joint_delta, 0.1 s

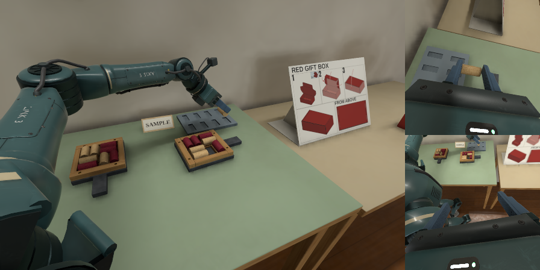R joints 31 89 34 116 -36 95 -15, 249 -283 1215, 35 70 -62, 92 -37 10, 110. L joints 104 58 -107 75 -66 42 -25, 652 339 956, 63 -37 -68, -54 -84 -4, 45. Torso joints 302. Base. Head 34 34. Camera 102 50 1248, 68 47 -56, 57 -82 0

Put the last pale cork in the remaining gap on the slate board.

L558589458677381480635494 B500500500
